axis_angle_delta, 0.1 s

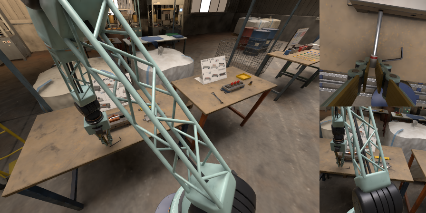R 600 318 59, -1 0 -100, 1 -100 0, 14. Base. Camera 56 174 775, 67 -32 -67, -43 -90 0

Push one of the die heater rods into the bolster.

position: 1.0 0.0 0.0; rotation: 0.02 -1.00 0.03 0.2; gripper: 0.0
base: 0.0 0.0 0.0
